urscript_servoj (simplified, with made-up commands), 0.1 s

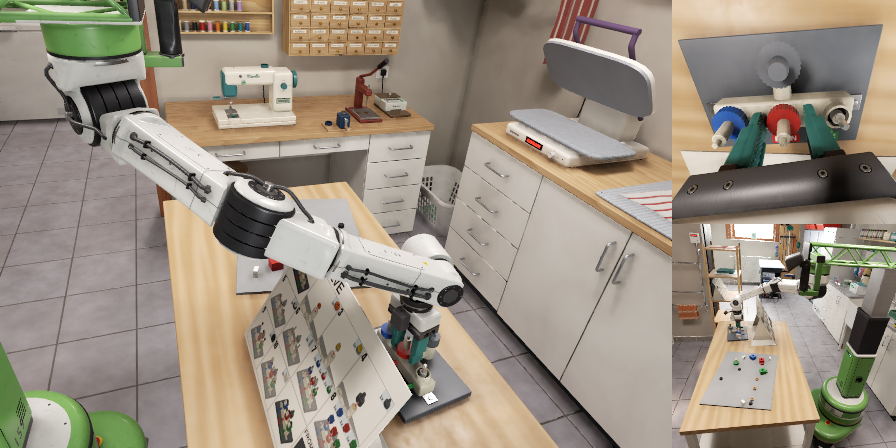R joints 61 82 -113 58 -85 66 -18, 842 -287 64, 0 0 -100, 28 -96 0, 46. Torso joints 564. Base. Camera 466 -865 769, 28 80 -53, 95 -29 7
servoj([1.0598, 1.4305, -1.9743, 1.0126, -1.4787, 1.1565, -0.3203])
rq_move(130)
set_torso([0.564])
set_base([0.000, 0.000, 0.0000])

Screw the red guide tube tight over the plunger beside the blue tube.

servoj([1.0623, 1.4271, -1.9650, 1.0144, -1.4882, 1.1609, -0.8422])
set_base([0.000, 0.000, -0.0001])
